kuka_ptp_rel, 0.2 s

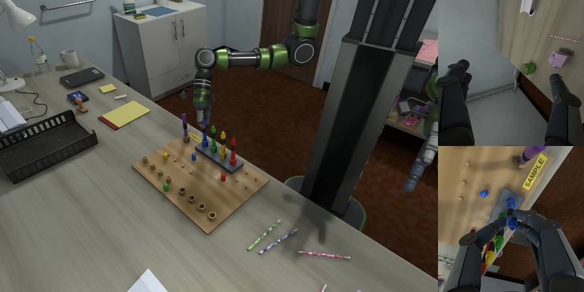R joints 45 -5 97 38 -81 107, 385 -438 145, -2 1 -100, -90 -43 1, 9, tips 0 -14 146, 12 12 147, -12 11 147. L joints 0 -3 132 0 -110 0, 545 222 406, 86 0 -51, -51 0 -86, 126, tips 0 75 145, 12 -74 147, -12 -74 147. Torso joints 777. Base. Camera 1047 142 775, -60 -46 -65, -60 80 -1

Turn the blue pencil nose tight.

R: PTP_REL {A1 -3.52, A2 -2.99, A3 2.74, A4 -11.85, A5 13.26, A6 25.23}
R: GRIP(0.0)
R: SET_thumb({thumb_x 0.0, thumb_y 4.8, thumb_z -2.6})
R: SET_index({index_x 0.0, index_y -1.6, index_z -0.9})
R: SET_middle({middle_x 0.0, middle_y -1.8, middle_z -1.0})
